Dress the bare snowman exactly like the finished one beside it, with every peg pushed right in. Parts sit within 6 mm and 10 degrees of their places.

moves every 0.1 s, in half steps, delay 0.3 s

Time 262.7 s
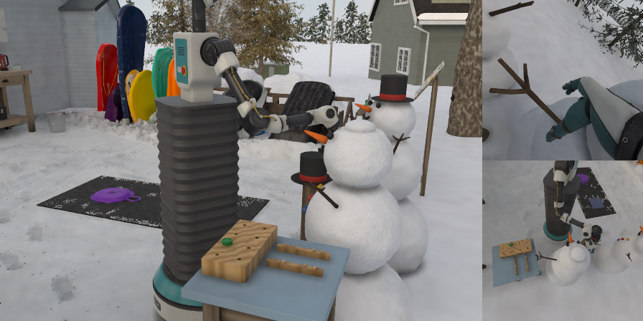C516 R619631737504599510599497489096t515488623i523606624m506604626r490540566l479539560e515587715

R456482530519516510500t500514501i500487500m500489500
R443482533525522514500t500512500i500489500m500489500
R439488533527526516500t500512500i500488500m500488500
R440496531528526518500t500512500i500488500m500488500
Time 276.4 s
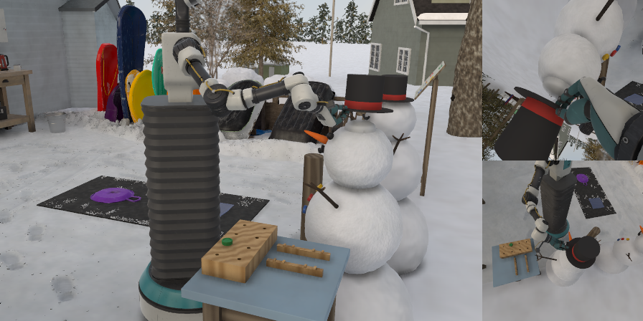C516 R596568669577481561515598512000t515539624i523552626m506552625r490543556l478542551e479558669

R496536504504500498500
R496534504504500498500m499487494
R494534505
R494534505m498486493
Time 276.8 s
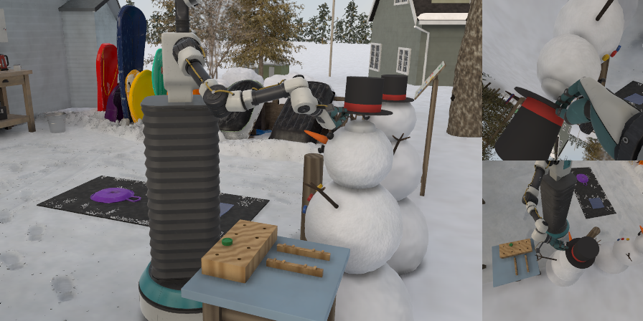C516 R596574670577479561516598513000t515539624i523552626m506552625r490543556l478542551e479559670

R496534504i498489495m496484491
R498532502t503532484m498485492
R498532502498500500500m501489495
R498532502496500502500
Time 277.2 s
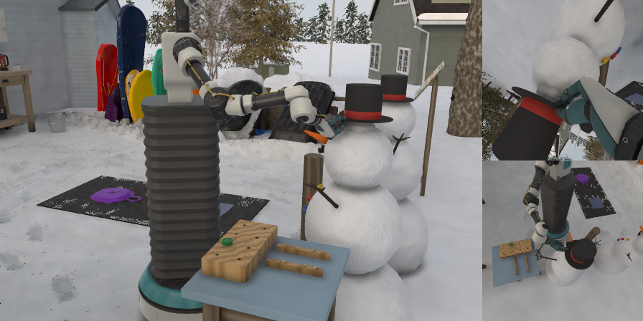C516 R596580670577478560516598514000t515539624i524552626m504552625r490543556l478542551e479562671

R496532504494500505500
R496528502493500507500
R496518504i495490495m501488493
hold
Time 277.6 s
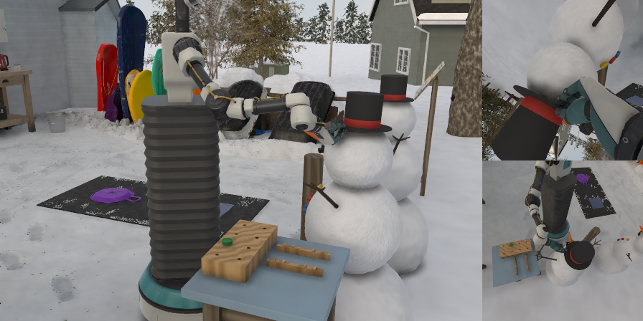C516 R596587670577481561515598512000t515539624i526552625m504553626r490543556l478542551e480564674

hold
Ri497488495
hold
R502498504
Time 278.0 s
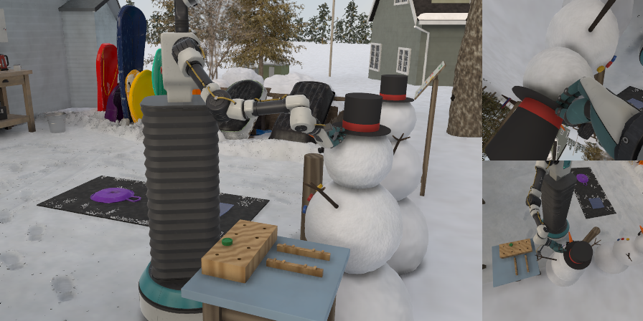C516 R595590670577484561513599510000t516539624i523553625m506551625r490543556l478542551e481564674

hold
R502498504
hold
Rt501521491i498492497m499493496
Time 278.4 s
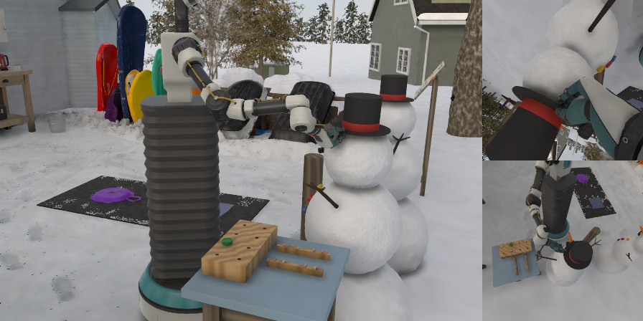C516 R595590669577484561512599510000t516539624i524552625m506551625r490543556l478542551e481564674

Rt500504499i500499500m500499500
Rt500498500i500502500m500502500
Rt500497500i500504500m500504500
Rt500494499i500508500m500511500r500499501l500499501
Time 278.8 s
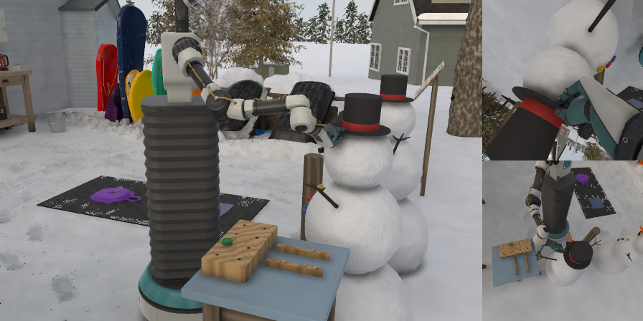C516 R595590669577484561512599510000t516538625i524553625m506552625r490543556l478542551e481564674

Rt499494499i500508500m500513501r500499502l500500503
Ri500505500m501515502r500498506l501498505
Rt499500500i500504500m501516503r500499504l500499503
R492504501m501516504r500499506l501498505
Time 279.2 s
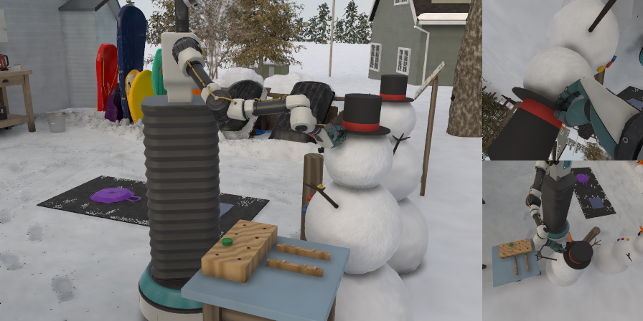C516 R596589669577484561513599510011t516530624i523559625m506553622r490542557l478541553e481564674

R475506486i500502501m501516505r500499505
R453508470m500515505
R440502457i500499500m500511503r500500502l500500501
R435490443t500490500i500510499m500508499l500500501
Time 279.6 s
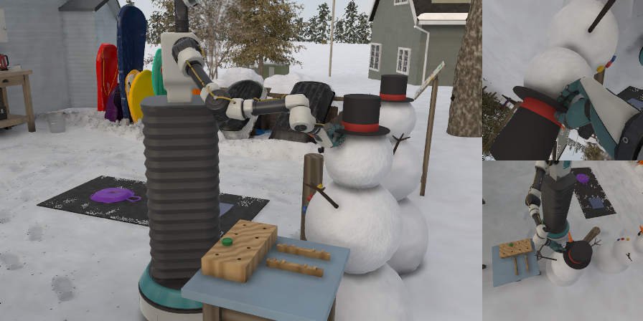C516 R594590668577484561512599510016t515531624i524563625m506562624r490540564l479539558e479564673

R438474431t500478500i500518500m500514498
R445464420t500475500i500525500m500516499
R451458416
R455462422
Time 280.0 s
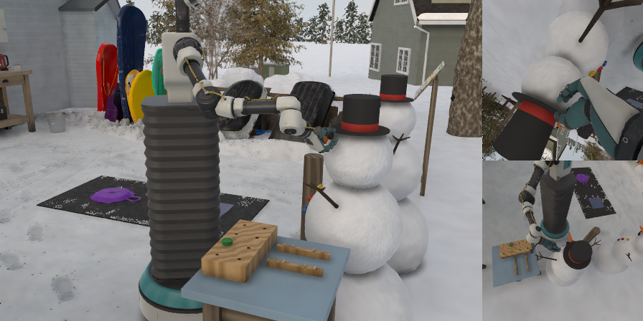C516 R581588655578484561512599510046t515517625i524576626m507581625r490540566l479539560e469557664

R460466433m500501500
R470474454
R482484477
hold
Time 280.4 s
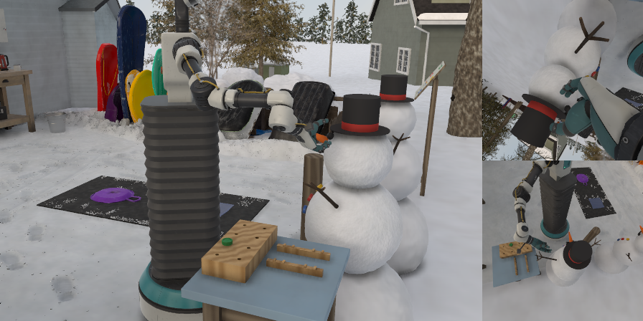C516 R573582640577484561512599510069t515505624i524589625m507589625r490540566l479539560e468549659

hold
hold
hold
hold
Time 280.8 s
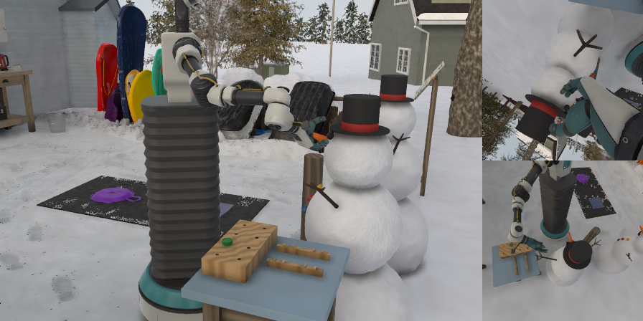C516 R572581638577484561512599510069t515504624i524589625m507589625r490540566l479539560e468547659

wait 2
R520486518
R543474532
R564464549
R573462556
R574464562
R570468562
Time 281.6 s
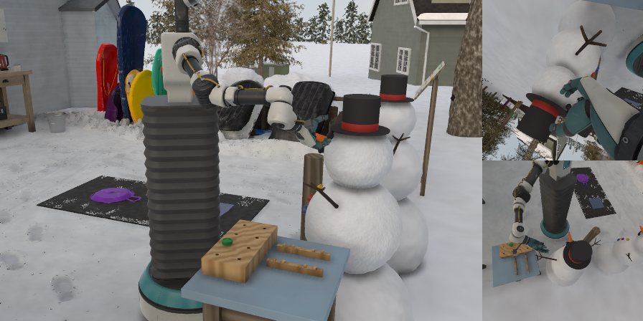C516 R579578642577484561513599510069t515504624i524589625m507589625r490540566l479539560e473549661

R559476557
R548482550
R538486547
R534488545
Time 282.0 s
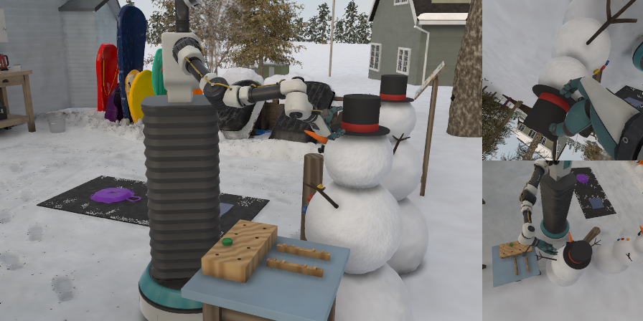C516 R592573652577484562512599510069t515504624i524589625m507589625r490540566l479539560e483553668

R528492540
R521494534
R512496525
R508494517
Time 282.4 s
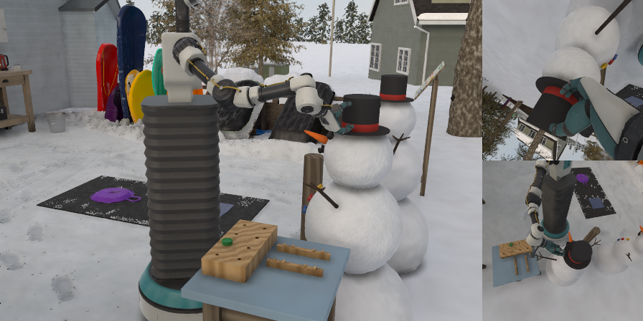C516 R601571662577484561512599510069t515504624i524589625m507589625r490540566l479539560e489554673

R503494512
R501496512
R501496510
R501496510
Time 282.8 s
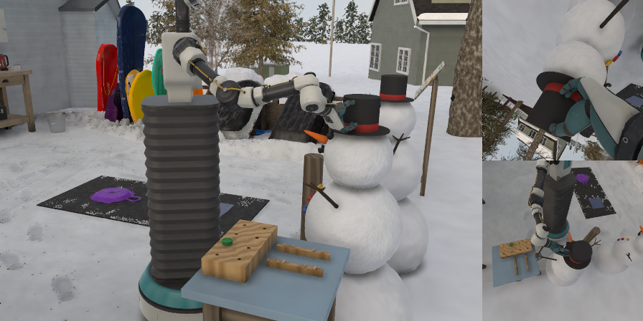C516 R603571665577484561512599510069t515504624i524589625m507589625r490540566l479539560e491555676

R501496508
hold
hold
hold
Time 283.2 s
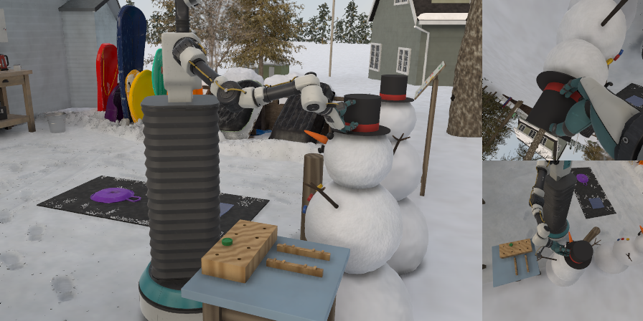C516 R604571666577484561512599510069t515504624i524589625m507589625r490540566l479539560e491556676

hold
hold
R494494503
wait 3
R480496482
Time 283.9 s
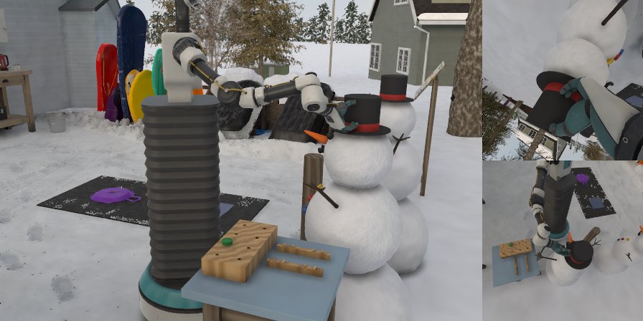C516 R604571666577484561512599510069t515504624i524589625m507589625r490540566l479539560e491556676

R465496463
R451498448
R447500446
R441502445
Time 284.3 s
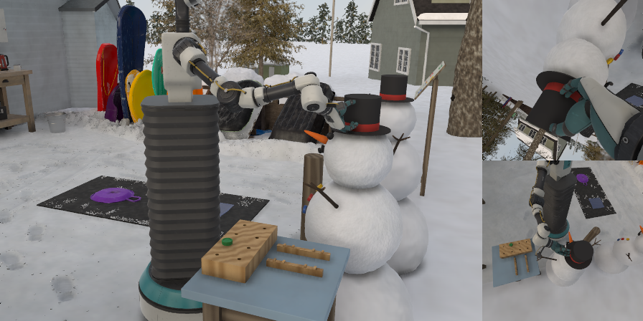C516 R601571663577484561512599510069t515504624i524589625m507589625r490540566l479539560e489555674

R435504443
R427506444
R421508445
R421508449
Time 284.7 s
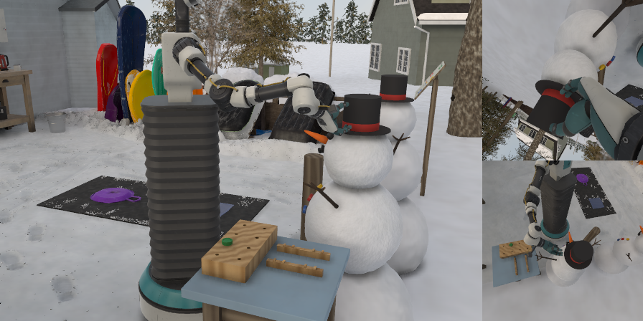C516 R591572652577484561512599510069t515504624i524589625m507589625r490540566l479539560e481552667

R426508454
R437508465
R450508476
R469502489
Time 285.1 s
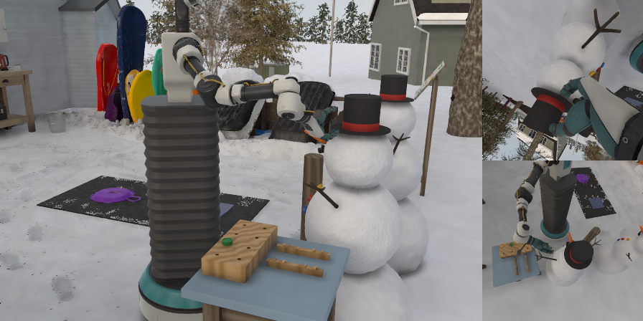C516 R577574641578484561513599510069t515504624i524589625m507589625r490540566l479539560e470547659

R486498497
hold
hold
hold
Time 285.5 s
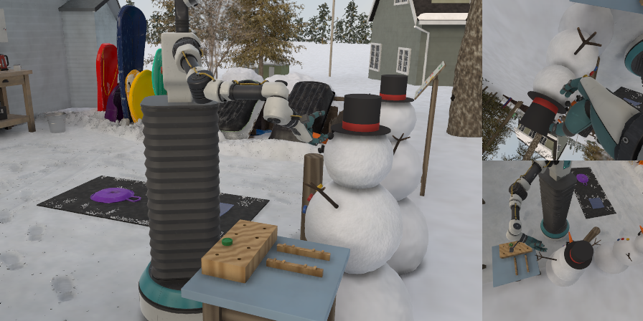C516 R570576637577484561513599510069t515504624i524589625m507589625r490540566l479539560e465543656

hold
R497498506
hold
hold
R498496504
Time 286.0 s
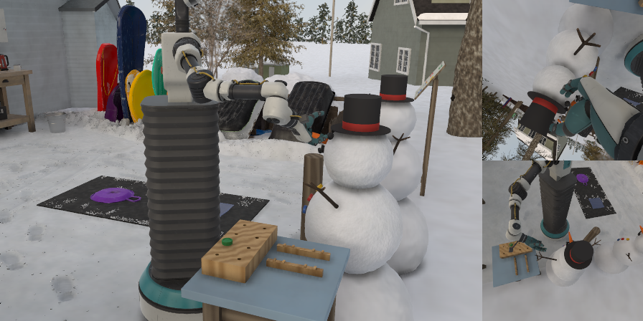C516 R570576637577484561513599510069t515504624i524589625m507589625r490540566l479539560e465543656

hold
hold
hold
hold
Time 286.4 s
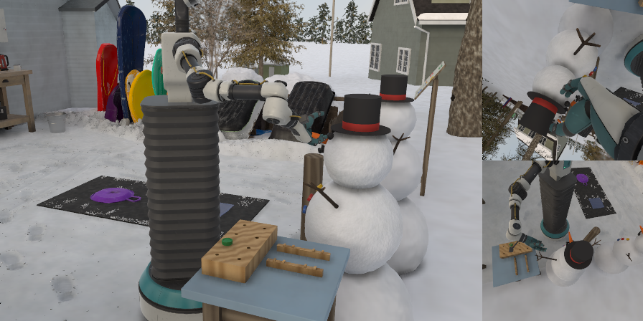C516 R570576637577484561513599510069t515504624i524589625m507589625r490540566l479539560e465544657

hold
hold
hold
hold
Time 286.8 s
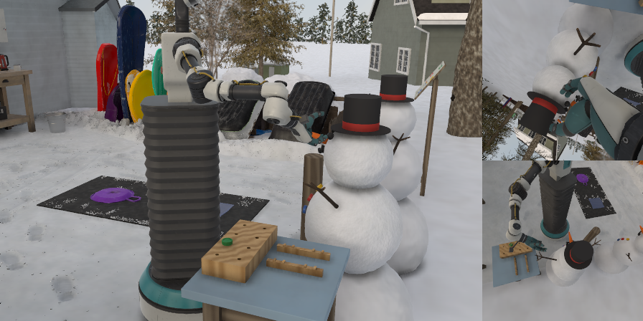C516 R570576637577484561512599510069t515504624i524589625m507589625r490540566l479539560e465544657

hold
hold
hold
hold
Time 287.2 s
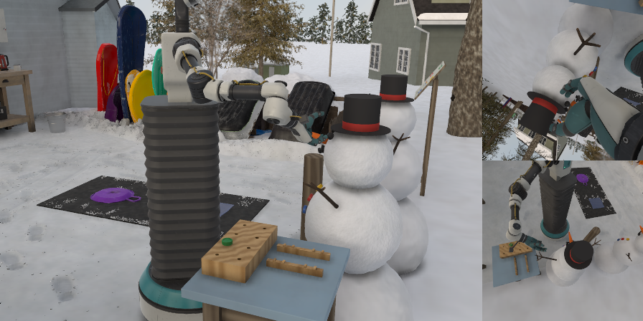C516 R570576637577484561512599510069t515504624i524589625m507589625r490540566l479539560e465544657

done
